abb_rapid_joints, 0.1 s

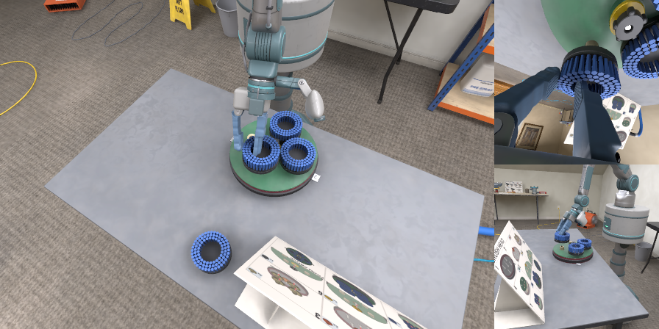R joints -24 47 122 6 -25 -2, 563 226 141, 54 20 -82, -34 94 0, 29. Torso joints 292. Base. Camera 871 437 694, -41 -31 -86, -54 84 -5
MoveAbsJ [-24.1,47.0,122.3,6.1,-24.9,-2.0], vmax, fine, tool0;
g_MoveTo 28.7;
Set_torso [292.1];
Set_base [0.0,0.0,0.0];

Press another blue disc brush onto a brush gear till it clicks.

MoveAbsJ [-23.2,48.2,121.5,0.9,-24.2,3.1], vmax, fine, tool0;
g_MoveTo 0.0;
